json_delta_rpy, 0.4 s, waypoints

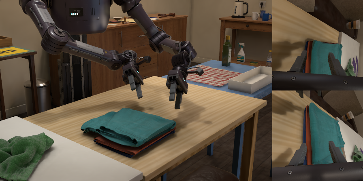R 475 127 114, 85 -19 -49, 29 -60 74, 52. L 640 219 107, 63 -47 -61, 29 -59 75, 49. Base. Camera 1813 -438 582, -88 37 -30, 39 92 -1

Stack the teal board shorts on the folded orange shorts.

{"right": {"position": {"x": -1.2, "y": -6.9, "z": 24.7}, "rotation": {"roll": 5.2, "pitch": 4.0, "yaw": -1.4}}, "left": {"position": {"x": -13.5, "y": 6.4, "z": 28.9}, "rotation": {"roll": 4.3, "pitch": 3.8, "yaw": -2.2}}, "base": {"forward": -0.1, "left": 0.0, "turn_left": 0.0}}
